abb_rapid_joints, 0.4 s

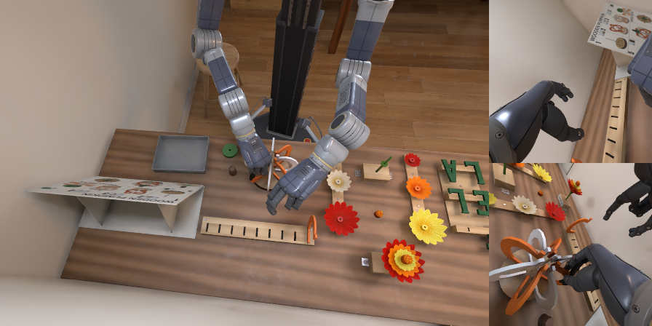R joints 9 27 -49 77 28 -58 -23, 494 41 136, 7 -5 -100, 54 84 0, 1, tips 15 40 124, 24 55 126, 6 56 125, -10 40 63, -21 39 57. L joints 12 23 -10 85 34 -56 -47, 616 154 244, 40 -5 -92, -74 58 -35, 69, tips 15 -5 125, 24 -89 126, 6 -89 126, -10 -40 66, -22 -39 60. Torso joints 755. Base. Camera 834 150 908, -39 -18 -90, -35 94 -4
T_ROB_R: MoveAbsJ [8.7,26.5,-48.6,76.9,28.4,-58.4,-22.8], vmax, fine, tool0;
T_ROB_R: g_MoveTo 0.8;
T_ROB_R: Set_thumb [14.8,39.8,124.4];
T_ROB_R: Set_index [23.8,55.3,125.9];
T_ROB_R: Set_middle [5.8,55.9,124.9];
T_ROB_R: Set_ring [-9.7,39.9,63.3];
T_ROB_R: Set_little [-20.9,38.9,57.0];
T_ROB_L: MoveAbsJ [12.0,22.6,-9.9,84.9,33.6,-55.8,-47.0], vmax, fine, tool0;
T_ROB_L: g_MoveTo 69.1;
T_ROB_L: Set_thumb [15.0,-4.6,124.6];
T_ROB_L: Set_index [24.1,-88.9,125.6];
T_ROB_L: Set_middle [5.9,-88.6,125.6];
T_ROB_L: Set_ring [-9.7,-40.3,65.7];
T_ROB_L: Set_little [-21.5,-38.8,59.6];
Set_torso [754.8];
Set_base [0.0,0.0,0.0];

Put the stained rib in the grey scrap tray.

T_ROB_R: MoveAbsJ [8.7,28.4,-47.8,80.1,28.9,-62.8,-21.4], vmax, fine, tool0;
T_ROB_R: g_MoveTo 0.0;
T_ROB_R: Set_thumb [17.1,60.6,115.6];
T_ROB_R: Set_index [21.3,43.4,121.0];
T_ROB_R: Set_middle [5.4,47.1,120.2];
T_ROB_R: Set_ring [-9.6,39.9,58.5];
T_ROB_R: Set_little [-20.8,39.7,53.3];
T_ROB_L: g_MoveTo 69.2;
T_ROB_L: Set_thumb [15.1,-4.1,124.6];
T_ROB_L: Set_index [24.1,-88.4,125.6];
T_ROB_L: Set_middle [5.8,-88.1,125.6];
T_ROB_L: Set_ring [-9.8,-40.2,65.7];
T_ROB_L: Set_little [-21.1,-38.9,59.1];
Set_base [0.0,-0.1,0.0];
